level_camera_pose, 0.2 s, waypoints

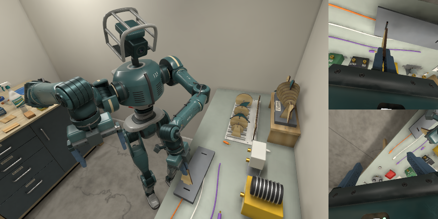R -225 379 338, 0 100 0, 89 0 45, 110. L 15 639 437, 22 97 -13, 50 0 86, 5. Base. Camera 811, -7 58 81, 99 12 0
R444595334500600500589500545110 L504660359522597487550500586005 B500500500

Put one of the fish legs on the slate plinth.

L503664358522597486550501586000
